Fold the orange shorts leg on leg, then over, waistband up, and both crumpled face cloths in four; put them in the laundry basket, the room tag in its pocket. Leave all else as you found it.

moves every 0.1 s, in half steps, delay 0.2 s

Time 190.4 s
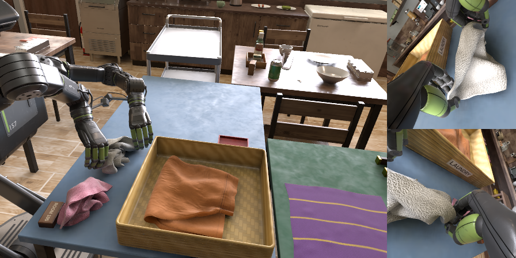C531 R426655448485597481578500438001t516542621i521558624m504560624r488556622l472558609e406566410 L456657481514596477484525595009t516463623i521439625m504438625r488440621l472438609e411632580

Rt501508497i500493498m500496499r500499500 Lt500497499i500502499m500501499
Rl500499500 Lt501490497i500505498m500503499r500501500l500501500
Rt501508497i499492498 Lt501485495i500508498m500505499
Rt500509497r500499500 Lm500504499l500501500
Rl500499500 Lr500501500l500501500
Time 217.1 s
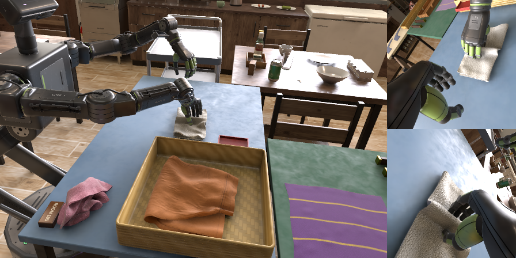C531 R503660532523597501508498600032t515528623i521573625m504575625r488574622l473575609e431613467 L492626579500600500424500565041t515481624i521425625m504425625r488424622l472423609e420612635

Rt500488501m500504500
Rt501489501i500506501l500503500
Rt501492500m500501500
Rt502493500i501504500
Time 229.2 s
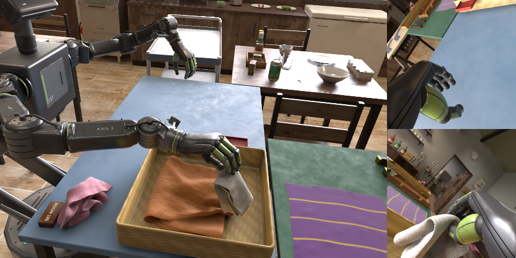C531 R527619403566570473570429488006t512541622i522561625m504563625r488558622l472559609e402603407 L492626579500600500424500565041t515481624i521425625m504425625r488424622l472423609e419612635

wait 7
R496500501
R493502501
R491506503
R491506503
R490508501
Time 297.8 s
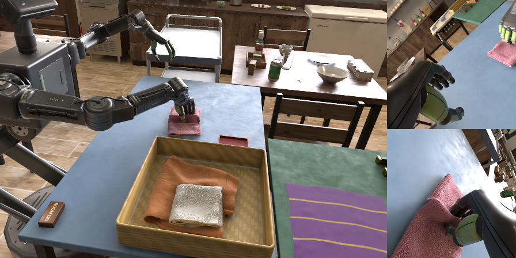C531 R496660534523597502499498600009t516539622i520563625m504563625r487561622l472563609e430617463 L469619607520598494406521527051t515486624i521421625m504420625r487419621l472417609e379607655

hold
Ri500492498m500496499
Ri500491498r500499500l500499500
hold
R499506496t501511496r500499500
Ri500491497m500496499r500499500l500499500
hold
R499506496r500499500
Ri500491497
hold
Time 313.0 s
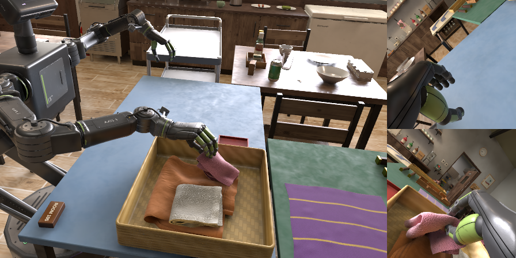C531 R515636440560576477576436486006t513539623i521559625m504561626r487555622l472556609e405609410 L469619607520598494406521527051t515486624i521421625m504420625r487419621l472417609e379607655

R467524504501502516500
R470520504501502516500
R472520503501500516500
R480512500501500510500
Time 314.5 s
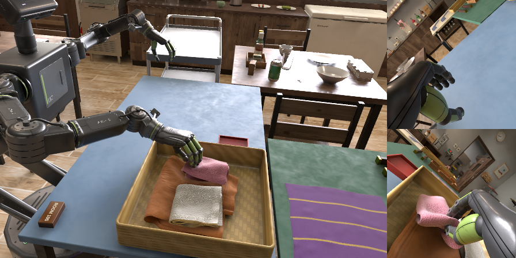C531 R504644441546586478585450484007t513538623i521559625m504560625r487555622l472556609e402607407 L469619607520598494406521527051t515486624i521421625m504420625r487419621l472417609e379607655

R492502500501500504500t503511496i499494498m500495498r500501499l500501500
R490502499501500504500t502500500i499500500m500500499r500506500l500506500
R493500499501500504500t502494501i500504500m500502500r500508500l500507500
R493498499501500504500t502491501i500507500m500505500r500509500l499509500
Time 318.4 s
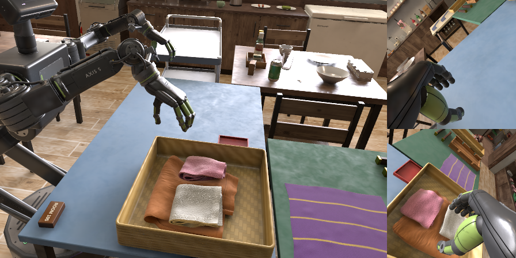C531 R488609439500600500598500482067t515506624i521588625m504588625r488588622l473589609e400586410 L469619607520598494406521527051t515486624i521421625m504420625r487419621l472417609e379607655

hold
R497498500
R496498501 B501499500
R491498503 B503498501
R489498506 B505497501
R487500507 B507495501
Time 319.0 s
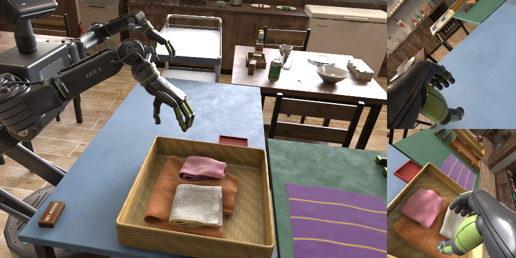C531 R488609440501600500598499482067t515506624i521588625m504588625r488588622l473589609e400586410 L469619606520598494406521527051t515486624i521421625m504420625r487419621l472417609e379607655

R483500508 B509494501
R480498508 B510494501
R479498510500502500500 B510493501
R476498515e489492494 B511492501
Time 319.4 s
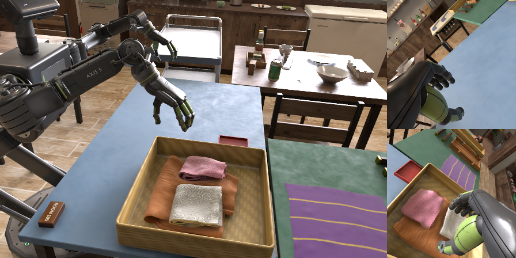C531 R488609439501600500598499482067t515506624i521588625m504588625r488588622l473589609e402586406 L472619604520598495406521526051t515486624i521421625m504420625r487419621l472417609e382607652

R473498515 B512492502
R473498515 B513492502
R474500517501500501500 B514491502
R474498517 B514491501
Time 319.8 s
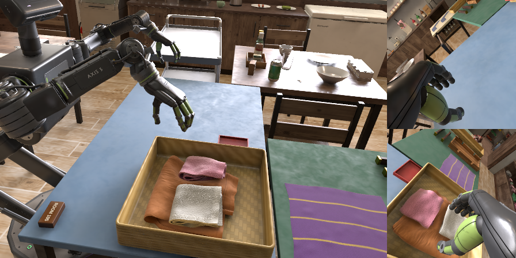C531 R488609439501600500598499482067t515506624i521588625m504588625r488588622l473589609e405585401 L477618600520598495406521526051t515486624i521421625m504420625r487419621l472417609e386607648

R473500515 B514491501
R473498515500502500500 B513491502
R473496515 B513492502
R474498514 B512492502
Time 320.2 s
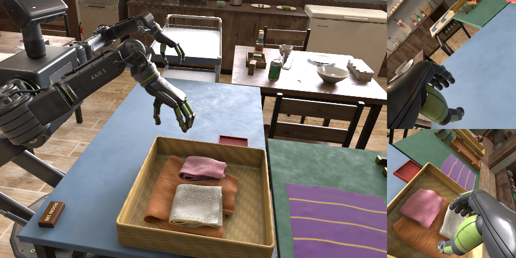C531 R488609439501600500598499482067t515506624i521588625m504588625r488588622l473589609e410585395 L482619596520598495406521525051t515486624i521421625m504420625r487419621l472417609e391607644

R477498514 B511493501
R479500513 B510493501
R480498511 B509494501
R483498508 B507495501
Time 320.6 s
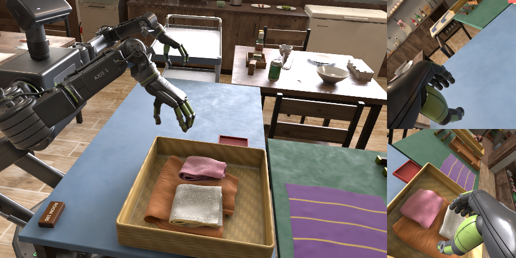C531 R488609439501600500598499482067t515506624i521588625m504588625r488588622l473589609e413585391 L486619593520598495405521525051t515486624i521421625m504420625r487419621l472417609e395607640

R487498507 B506496501
R489498506 B504497501
R493498504 B503498501
hold
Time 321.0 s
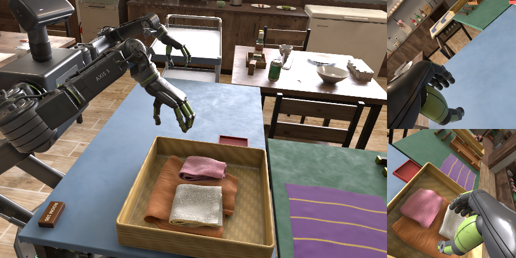C531 R488609439500600500598500482067t515506624i521588625m504588625r488588622l473589609e416585389 L488619591520598495405521525051t515486624i521421625m504420625r487419621l472417609e397607638

hold
hold
hold
Rt500498500i500503501m500501500r500499500
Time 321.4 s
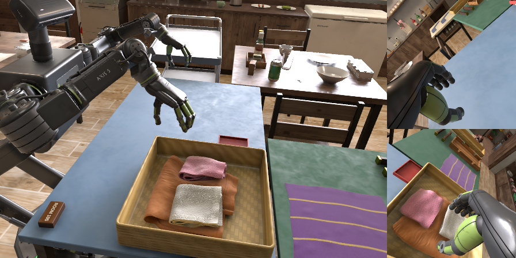C531 R488609439500600500598500482067t515506624i521588625m504588625r488588622l473589609e416585388 L488619591520598495405521525051t515486624i521421625m504420625r487419621l472417609e397607638

Rt500493501i501508501m501506501r500484496l500496501
Rt500487500i502513500m501512501r501460479l504468497
Rt500485499i502511499m502515500r502455455l506450476
Ri502509498m502512499r502472452l504459455
Rr501492468l501485457
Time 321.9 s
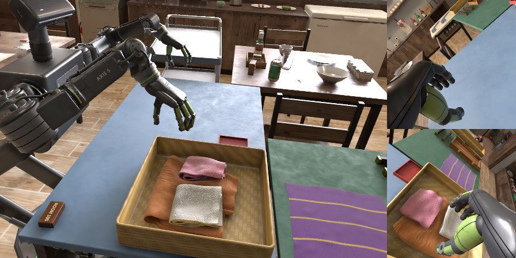C531 R488609439500600500598500482088t515495625i523599626m505597626r488557609l476567611e416585388 L488619591520598495405521525051t515486624i521421625m504420625r487419621l472417609e397607638

Rl500500477
Rt500499500r500501497l500502492
Rt501499500r500500498l500501497
Rt500499500l500501497
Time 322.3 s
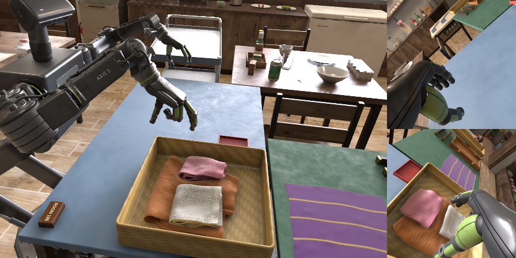C531 R488609439500600500598500482096t515489623i524605624m507606625r490540568l478539564e416585388 L488619591520598495405521525051t515486624i521421625m504420625r487419621l472417609e397607638

Rl501500498
R496498496500498500500
R490498490500494500500
R479500481500488500500
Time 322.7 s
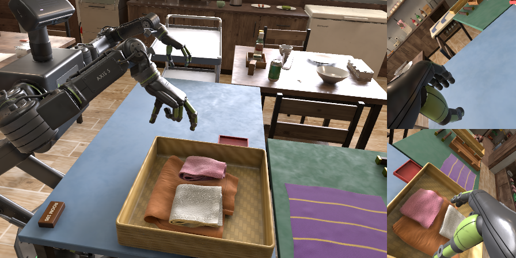C531 R488609439500600500598500482096t515488623i524605624m507606625r490540566l478539560e416585388 L488619591520598495405521525051t515486624i521421625m504420625r487419621l472417609e397607638

R469500474500480500500
R461502466500474500500
R454504459500470500500
R451504459500468500500
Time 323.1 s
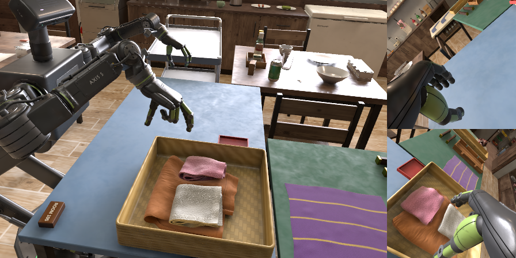C531 R484609435500600500600500493096t515488623i524605624m507606625r490540566l479539560e409588383 L488619591520598495405521525051t515486624i521421625m504420625r487419621l472417609e397607638

R449506460500466500500
R449508463500466500500
R449510463501468501500
R451510464501468501500
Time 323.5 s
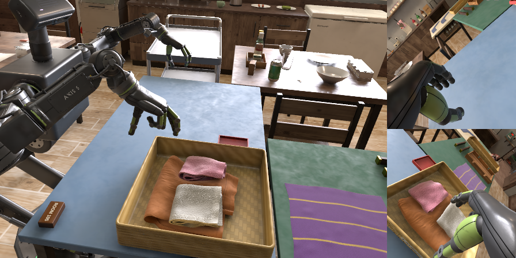C531 R473611426501600500598499518096t515488623i524605624m507606625r490540566l479539560e396595376 L488618591520598495405521525051t515486624i521421625m504420625r487419621l472417609e397607638

R451512464500466500500
R451514467499466501500
R449512468499468501500
R448514470500468500500
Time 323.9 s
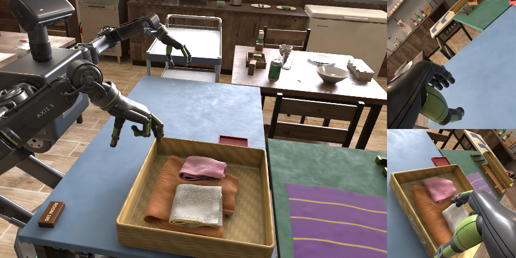C531 R463613419501600500591499541096t515488623i524605624m507606625r490540566l479539560e384601372 L488618591520598495405521525051t515486624i521421625m504420625r487419621l472417609e397607638

R449516471500468500500
R449516474499466501500
R449516474500466503500
R448518476501468501500
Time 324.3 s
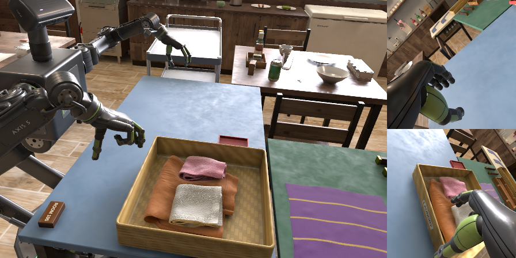C531 R452616413501600500579499562096t515488623i524605624m507606625r490540566l479539560e373605371 L488618591520598495405521525051t515486624i521421625m504420625r487419621l472417609e397607638

R448520476500468500500
R448524478499466501500
R448528478499468501500
R446532480500468500500
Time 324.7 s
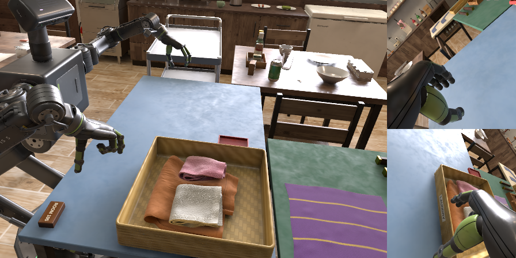C531 R440621407501600500561499579096t515488623i524605624m507606625r490540566l479539560e363608371 L488618591520598495405521525051t515486624i521421625m504420625r487419621l472417609e397607638

R446536480500468500500e460518508
R446540483499468501500e465520510
R446542483499468501500 Le499496501
R445542484500466503500e459512512
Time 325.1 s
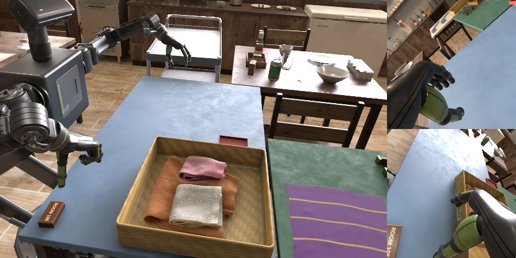C531 R428628403501600500541500591096t515488623i524605624m507606625r490540566l479539560e354612373 L488619591520598495405521525051t515486624i521421625m504420625r487419621l472417609e397608638

R444546485500466503500e462516512
R451544487500470500500
R456540490500474500500
R466530494499480501500
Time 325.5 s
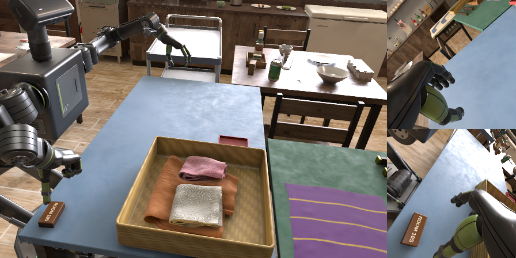C531 R416638400500600500517500599096t515488623i524605624m507606625r490540566l479539560e346614376 L488618591520598495405521525051t515486624i521421625m504420625r487419621l472417609e397607638

R479520496499486501500
R492510497
R499502499
hold
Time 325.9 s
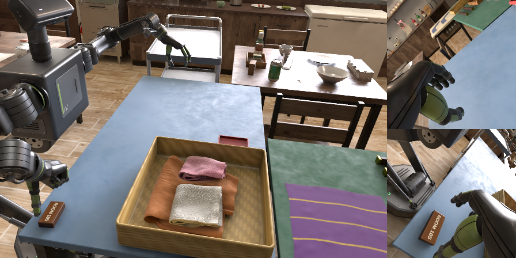C531 R409644398500600500504500600096t515488623i524605624m507606625r490540566l479539560e342615377 L488618591520598495405521525051t515486624i521421625m504420625r487419621l472417609e397607638

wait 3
R504498501
R507498501
hold
hold
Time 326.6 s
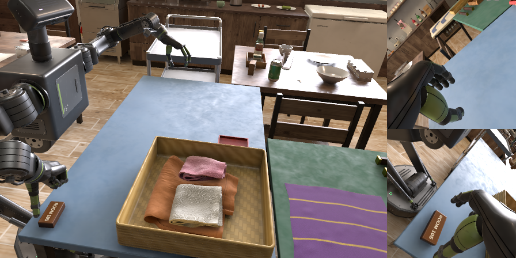C531 R410644399500600500504500600096t515488623i524605624m507606625r490540566l479539560e343615377 L488618591520598495405521525051t515486624i521421625m504420625r487419621l472417609e397607638

hold
R501504501
R501508504
R501514507
R503522509
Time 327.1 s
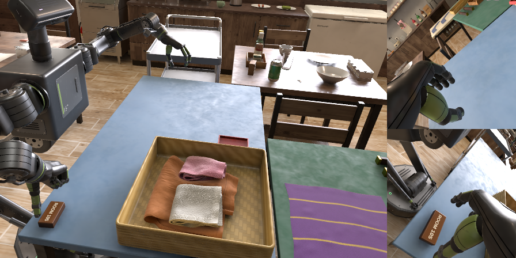C531 R410644399500600500504500600096t515488623i524605624m507606625r490540566l479539560e343615377 L488618591520598495405521525051t515486624i521421625m504420625r487419621l472417609e397607638

R503530509500502500500
R503534506
R503534503
R501534501
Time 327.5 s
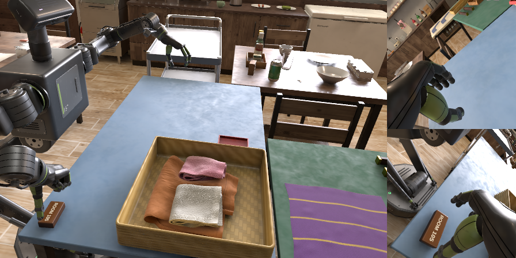C531 R410650401500600500505500600096t515488623i524605624m507606625r490540566l479539560e341615378 L488618591520598495405521525051t515486624i521421625m504420625r487419621l472417609e397607638

R500532500
R503526500e499508501
R503520500
R503512500
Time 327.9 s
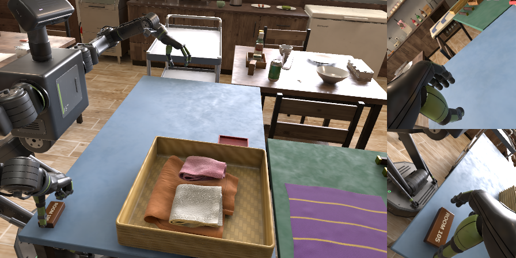C531 R410657401500600500505500600096t515488623i524605624m507606625r490540566l479539560e340615378 L488618591520598495405521525051t515486624i521421625m504420625r487419621l472417609e397607638

hold
hold
hold
R500500500t500503501i500496501m500499500
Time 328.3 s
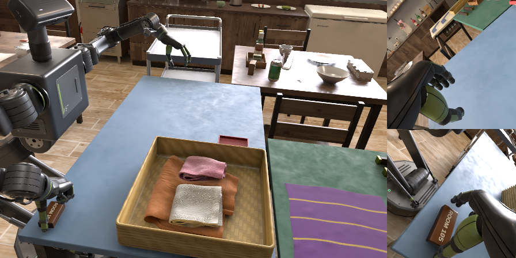C531 R410659401500600500505500600096t515488623i524605624m507606625r490540566l479539560e340615378 L488618591520598495405521525051t515486624i521421625m504420625r487419621l472417609e397607638

R501502499t500508502i499492502m500496500r500500498l500500498
R501504499t500505501i500495501m500495500r501500500l500500499
Ri500499500m499500500
Rt500506501i500498500m500498500r500501500
Rt500503500m500495500r499500500
Rm500495500
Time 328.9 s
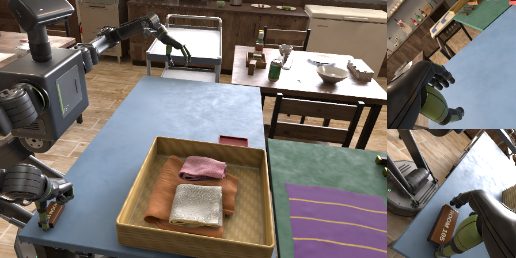C531 R410660401500600500505500600093t515494624i524600625m506603625r491540566l478539559e340615378 L488618591520598495405521525051t515486624i521421625m504420625r487419621l472417609e397607638

Rm500499500
Rt500507501i500496500m500498500r500500499
Rt500503500i500499500r501500500
Rt500508501i500497500m500495500r500500499l501500499
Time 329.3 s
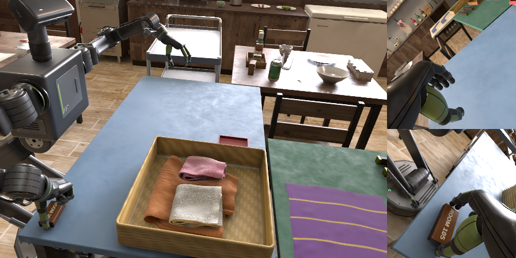C531 R410660401500600500505500600086t515497624i524597626m506599625r490540566l478539559e340615378 L488618591520598495405521525051t515486624i521421625m504420625r487419621l472417609e397607638

Rt501513501i500495501m500492500r500500497l501500497
Rt501517500i500492501m500491500
Ri499492501r500500497
Ri499491501m500492500r500500497l501501498
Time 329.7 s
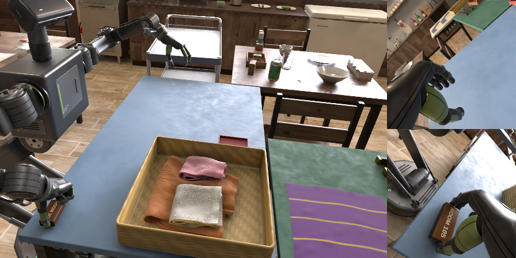C531 R410660401500600500505500600076t515503625i524594626m506595625r490540563l479539557e340615378 L488618591520598495405521525051t515486624i521421625m504420625r487419621l472417609e397607638

Rt500514500m500491500l501501498
Rr500500497l500501498
Rr500501497l500500498
hold
Rt500515500m500492500r500501498l500501498
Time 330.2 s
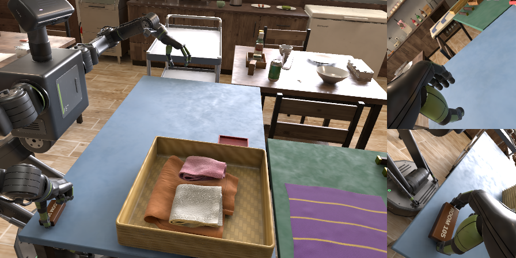C531 R410660401500600500505500600075t515504625i523594626m506594626r490540559l479540554e340615378 L488618591520598495405521525051t515486624i521421625m504420625r487419621l472417609e397607638

hold
hold
Rr500501499l500501499
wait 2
R503490500i500492500r499501499
R503478500
R501460501
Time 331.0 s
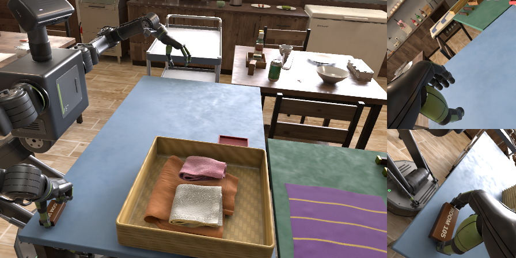C531 R410660401500600500505500600075t515504625i523594626m506594626r490542556l478542551e340615378 L488618591520598495405521525051t515486624i521421625m504420625r487419621l472417609e397607638

R501442501
R503432500
R507432501500504500500
R513438504501514501500
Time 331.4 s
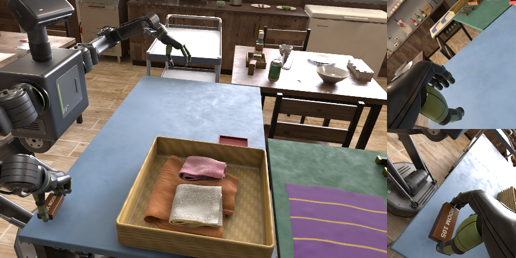C531 R410650401500600500505500600075t515503625i524593625m506594626r490542556l478542551e342615377 L488618591520598495405521525051t515486624i521421625m504420625r487419621l472417609e397607638

R521444507501524501500
R531450514500528500500
R539452520500528500500
R549456524500528500500
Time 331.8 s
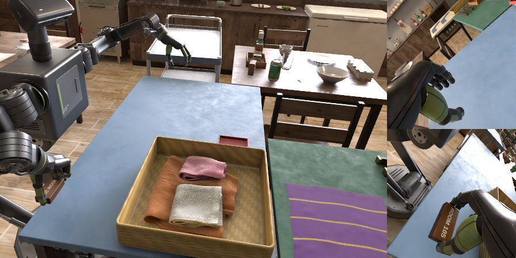C531 R414637402500600500517500599075t515503625i524593625m506594626r490542556l478542551e345614376 L488618591520598495405521525051t515486624i521421625m504420625r487419621l472417609e397607638

R556460529500530500500
R559464532500530500500
R561468533501528499500
R559476532501528499500
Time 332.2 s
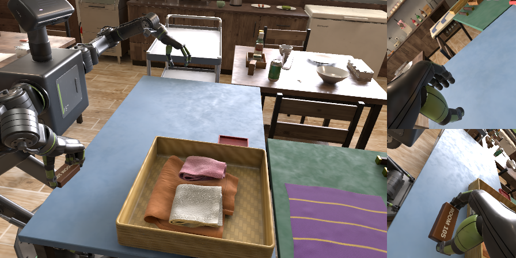C531 R424628408500600500538500593075t515503625i524593625m506594626r490542556l478542551e354611373 L488618591520598495405521525051t515486624i521421625m504420625r487419621l472417609e397607638

R558482533500528500500
R556488534500528500500
R558490536500526500500
R559492537501526499500
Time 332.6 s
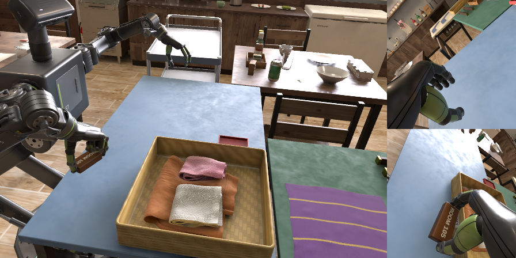C531 R437623415500600500556500583075t515503625i524593625m506594626r490542556l478542551e365607371 L488618591520598495405521525051t515486624i521421625m504420625r487419621l472417609e397607638

R560492539501526499500
R562492543500526500500
R565494546500526500500e564476505
R566494547501528499500
